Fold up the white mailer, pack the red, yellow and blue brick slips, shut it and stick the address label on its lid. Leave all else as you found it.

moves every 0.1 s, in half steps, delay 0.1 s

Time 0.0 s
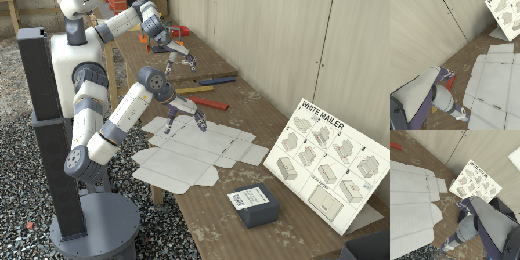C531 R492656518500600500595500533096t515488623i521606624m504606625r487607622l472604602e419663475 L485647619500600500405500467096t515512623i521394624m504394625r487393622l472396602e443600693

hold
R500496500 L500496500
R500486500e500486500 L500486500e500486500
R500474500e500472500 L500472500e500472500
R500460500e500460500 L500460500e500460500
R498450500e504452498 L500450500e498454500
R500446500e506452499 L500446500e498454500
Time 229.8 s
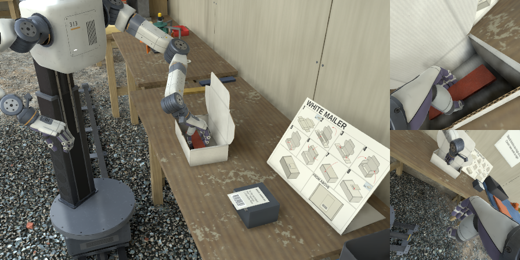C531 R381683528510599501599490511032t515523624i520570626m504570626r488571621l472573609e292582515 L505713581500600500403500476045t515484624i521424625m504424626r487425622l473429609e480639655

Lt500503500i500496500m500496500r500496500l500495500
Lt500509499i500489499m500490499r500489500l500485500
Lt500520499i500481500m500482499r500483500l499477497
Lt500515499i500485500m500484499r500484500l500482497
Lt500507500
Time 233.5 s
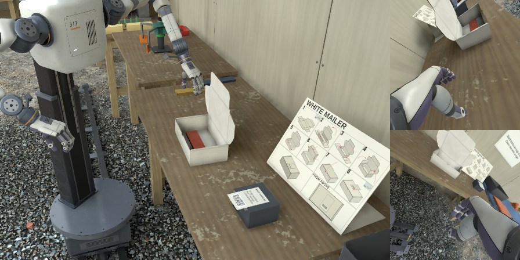C531 R381683528510599501599490511032t515523624i520570626m504570626r488571621l472573609e292582515 L495696680500600500437500578083t515502624i521404625m504404625r487404622l473405607e448591748

L508504537502508498500e490490501
L507502527500508500500e477512511
L504500521500510502500e472520517
L502500520498510502500
L501502524500508500500
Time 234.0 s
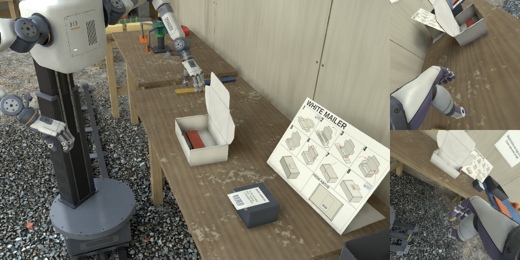C531 R381683528510599501599490511032t515523624i520570626m504570626r488571621l472573609e292582515 L497697687500600500442500582083t515502624i521404625m504404625r487404622l473405607e445590749

L501504524500508500500
L501504524500508500500
L503502523500508500500
L503502525500508500500
L503502525500508500500
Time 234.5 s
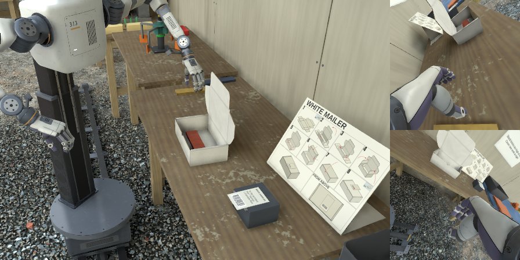C531 R381683528510599501599490511032t515523624i520570626m504570626r488571621l472573609e292582515 L497697693500600500449500586083t515502624i521404625m504404625r487404622l473405607e441592751

L503502525500508500500
L506506551500516500500
L511510596500530500500
L513512614500534500500
L510510602500530500500
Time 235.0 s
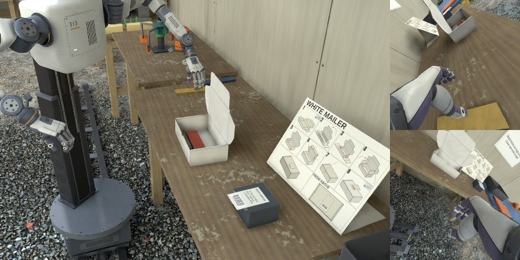C531 R381683528510599501599490511032t515523624i520570626m504570626r488571621l472573609e292582515 L499699705500600500461500592083t515502624i521404625m504404625r487404622l473405607e437596753

L506508565500522500500
L502504530
hold
hold
hold
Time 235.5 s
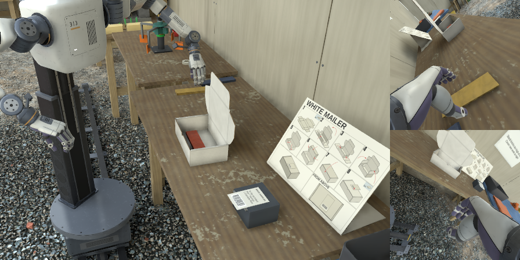C531 R381683528510599501599490511032t515523624i520570626m504570626r488571621l472573609e292582515 L500700720500600499476501597083t515502624i521404625m504404625r487404622l473405607e437599753

L498520500t500494500i500505500m500505500r500504500l500505502e504510496
L496542498500498500500
L496552498t500494500i500505500m500505500r500504500l500505502
L498548498t500494500i500505500m500505500r500504500l500505501
L500544500t500494500i500505500m500505500r500504500
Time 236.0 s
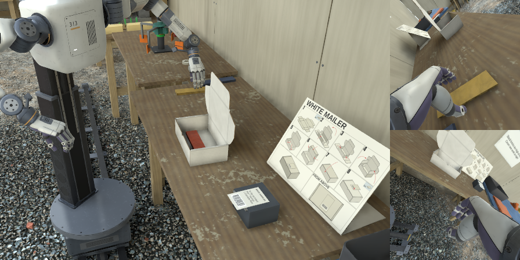C531 R381683528510599501599490511032t515523624i520570626m504570626r488571621l472573609e292582515 L499706719500600500475500597073t515497624i521409625m504409625r487407622l473410609e440601752

L500538500t500495500i500505500m500505500r500504500l499503500
L500524500t500495500i500505500m500505500r500504500l499504500
Lt500495500i500505500m500505500r500504500
Lt500496500i500505500m500505500r500504500l500504500
Lt500496500i501505500m500505500r500505500l500503500
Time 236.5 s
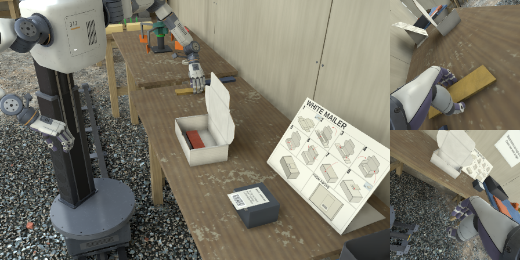C531 R381683528510600501599490511032t515523624i520570626m504570626r488571621l472573609e292582515 L500714719500600500475500597056t515488624i521417625m504417625r487414622l472417610e447602749

Lt500496500i501505500m500505500r500505500l500503500
Lt500496500i500505500m500505500r500505500l500503500
Lt500501500i500501500m500505500r500505500l500503500
Lt500495500i500503500m500501500r500508500l500505500
Lt501481497i500509499m500504499
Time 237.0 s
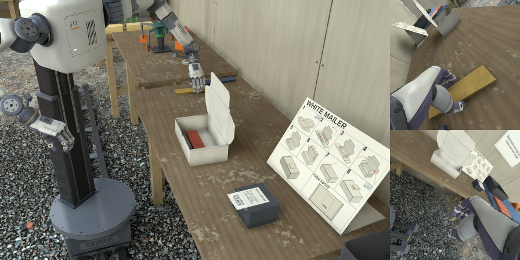C531 R381683528510599501599490511032t515523624i520570626m504570626r488571621l472573609e292582515 L500714719500600500475500597048t515486624i521423625m504423626r487421622l472422610e447602749

Lt502468492i499516497m500507498r500504499
Lt503465490i499517496m500508497r501506498
Lt503465490i499519496m500511497l500502500
Lt502466490r501505499
Li500520496
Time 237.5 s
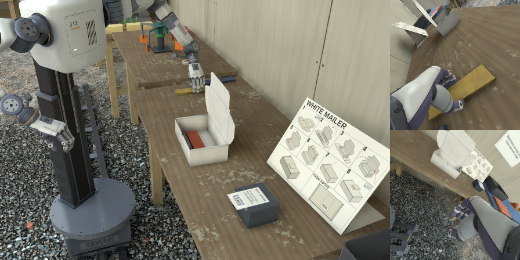C531 R381683528510599501599490511032t515523624i520570626m504570626r488571621l472573609e292582515 L499714719500600500475500597044t516483624i521424625m504424625r487424622l472426610e447602749

L500496500
L500490500
L500474500
L500458500
L500448500
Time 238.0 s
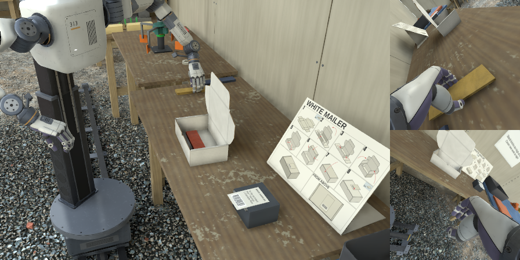C531 R381683528510600501599490511032t515523624i520570626m504570626r488571621l472573609e292582515 L499712719500600500475500597044t516483624i521424626m503424625r488424622l472428610e445602750

L500446500
L500462500
hold
hold
hold
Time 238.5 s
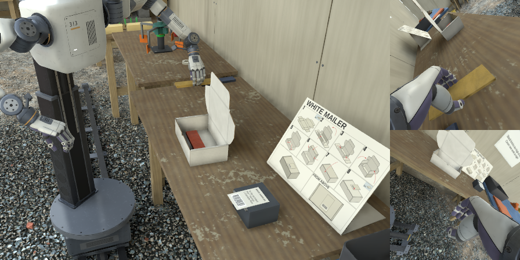C531 R381683528510599501599490511032t515523624i520570626m504570626r488571621l472573609e292582515 L499702720500600500475500597044t516483624i521424626m503424625r488424622l472428610e438600753

Lt500466490
L498498496
L499494474500492500500
L499490443500480500500
L497484409500468500500
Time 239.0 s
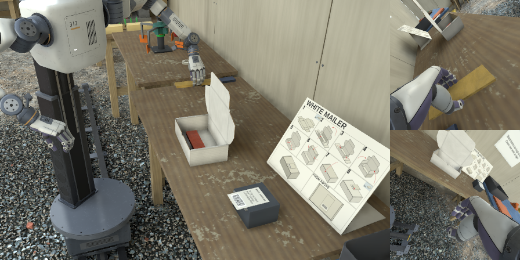C531 R381683528510599501599490511032t515523624i520570626m504570626r488571621l472573609e292582515 L499702718500600500473500596044t515483624i521424626m503424625r488424622l472428610e438600753

L495480393502464498500
L495482409500470498500
L495486437498478500500
L495490459498484500500
L494490463500486500500
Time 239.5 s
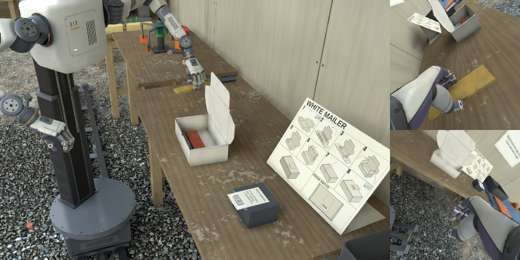C531 R381683528510600501599490510032t515523624i520570626m504570626r488571621l472573609e292582515 L498699698500600500452500588044t515483624i521424626m503424625r488424622l472428610e440594752

L496490463500486500500e519484490
L496490463500486500500e526478487
L496492463500488500500e526482485
L494494467500490500500e523488491
L495494473498490500500e509500495
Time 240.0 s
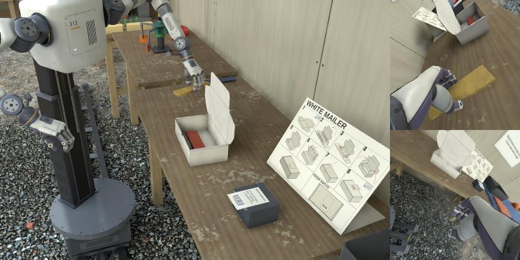C531 R381683528510600501599490511032t515523624i520570626m504570626r488571621l472573609e292582515 L497697689500600500441500581044t515483624i521424626m503424625r488424622l472428610e445590749

L497492477498490500500e498508502
L496492479500492500500e493512505
L497494477500492500500e496516504
L497494477500492500500
L497494477500492500500
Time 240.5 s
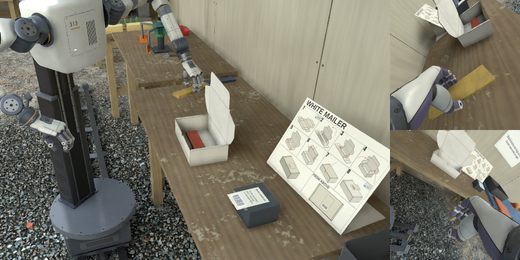C531 R381682528510599501599490511032t515523624i520570626m504570626r488571621l472573609e292582515 L496696683500600500436500577044t515483624i521424626m503424625r488424622l472428610e446591749

L497494477500492500500
L497494477500492500500
L496494479500492500500
L494492469502488500500
L490488434502476500500
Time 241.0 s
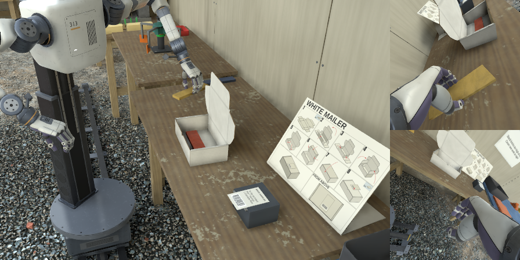C531 R381683528510599501599490511032t515523624i520570626m504570626r488571621l472573609e292582515 L495695677500600500430500572044t515483624i521424626m503424625r488424622l472428610e446595749

L484482395500464500500
L487478376498458498500
L491482370500456498500
L495486369500456500500
L499490369500458500500
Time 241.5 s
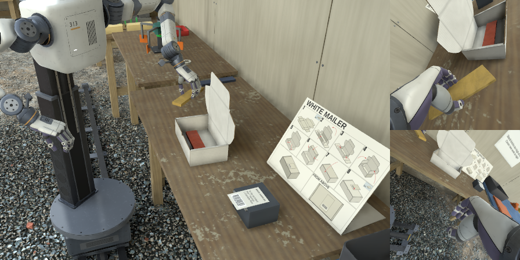C531 R381683528510600501599490511032t515523624i520570626m504570626r488571621l472573609e292582515 L492692657500600500415500553044t515483624i521424626m503424625r488424622l472428610e462603739

L505494374500460500500e604546357
L511494374500460500500e589540345
L519494373500460500500e571534339
L523496372500460500500e553534341
L527496372500462500500e536528347
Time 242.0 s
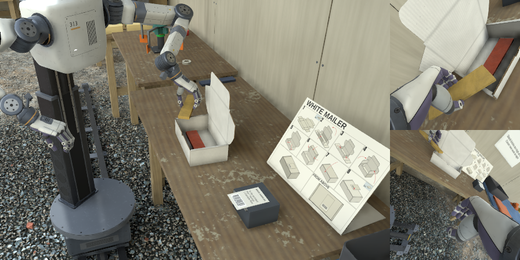C531 R381683528510600501599490511032t515523624i520570626m504570626r488571621l472573609e292582515 L493690626500600500402500520044t515483624i521424626m503424625r488424622l472428610e485614704

L531494375500462500500
L535492377500462500500
L534494383500464500500m502511498r499504500e499508359
L530494399500470498500e492500378
L525492424500478498500e489498408
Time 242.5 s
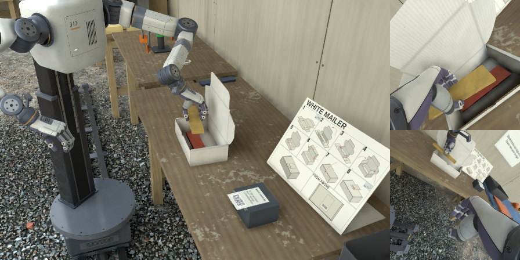C531 R381683528510600501599490511032t515523624i520570626m504570626r488571621l472573609e292583515 L501690592499600500401499484044t515483624i521424626m504424625r487424622l472428610e490620667

L513496461500488500500
Lr501506499
L500498502
hold
hold
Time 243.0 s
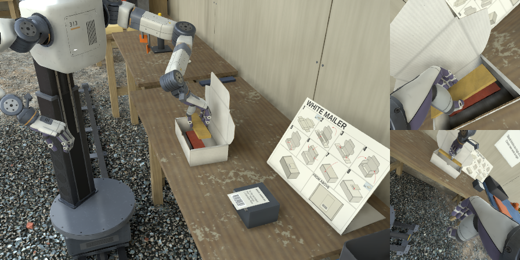C531 R381683528510600501599490511032t515523624i520570626m504570626r488571621l472573609e292582515 L504689582500600500404500474044t515483624i522424626m505423626r487425622l472428610e488620655

L500512498
L500532496500504500500
L500552498
L500560500
L500562500t503466490i499520495m499512496r500503500
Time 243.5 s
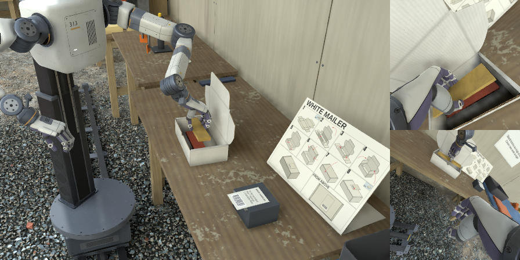C531 R381683528510599501599490511032t515523624i520570626m504570626r488571621l472573609e292582515 L505694581500600500403500475044t514483624i522424626m505423626r487426622l472428610e487623655

L500560500e489524489
L500550500
L500536500
L498522500
L498512502
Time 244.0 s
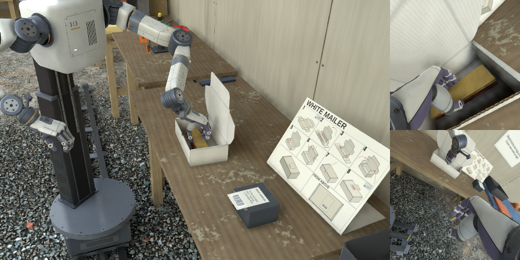C531 R381683528510599501599490511032t515523624i520570626m504570626r488571621l472573609e292582515 L505708581500600500403500475044t515483624i522424626m504423626r487427621l472428610e484629652

Lt502467490i499517496m500510497r501505499
Lt503467490r501506499
hold
Lt502477495i500511498m501507499r500501500
L500514504t501493499i500503500m500502500r500498500
